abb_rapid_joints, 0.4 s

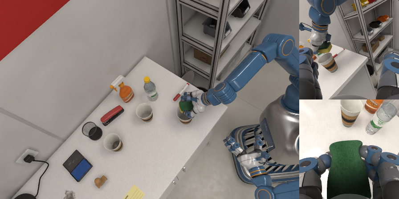R joints -6 33 27 81 107 -58 -34, 639 -88 1096, 69 -16 -71, -10 -99 13, 37, tips 0 -32 115, 15 26 117, -15 29 117. L joints -2 14 -20 109 69 88 -55, 432 117 1129, 11 -99 -7, -94 -8 -32, 115, tips 0 72 116, 15 -71 117, -15 -71 117. Torso joints 71. Camera 685 332 2076, 12 -44 -89, -98 8 -17
T_ROB_R: MoveAbsJ [-5.9,33.0,26.9,80.5,107.3,-57.8,-34.0], vmax, fine, tool0;
T_ROB_R: g_MoveTo 36.9;
T_ROB_R: Set_thumb [0.0,-32.1,114.8];
T_ROB_R: Set_index [15.4,25.9,116.6];
T_ROB_R: Set_middle [-15.3,29.0,116.8];
T_ROB_L: MoveAbsJ [-2.4,13.7,-20.0,108.7,68.5,87.9,-54.7], vmax, fine, tool0;
T_ROB_L: g_MoveTo 114.6;
T_ROB_L: Set_thumb [0.0,72.0,115.6];
T_ROB_L: Set_index [15.2,-70.7,117.3];
T_ROB_L: Set_middle [-15.2,-70.7,117.3];
Set_torso [70.7];

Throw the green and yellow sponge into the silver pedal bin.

T_ROB_R: MoveAbsJ [2.1,21.5,23.9,97.2,105.8,-51.3,-25.7], vmax, fine, tool0;
T_ROB_R: g_MoveTo 22.2;
T_ROB_R: Set_thumb [0.0,-26.6,113.3];
T_ROB_R: Set_index [15.4,22.1,115.4];
T_ROB_R: Set_middle [-14.9,23.6,115.0];
T_ROB_L: MoveAbsJ [-2.4,13.7,-20.0,108.7,68.5,87.8,-54.7], vmax, fine, tool0;
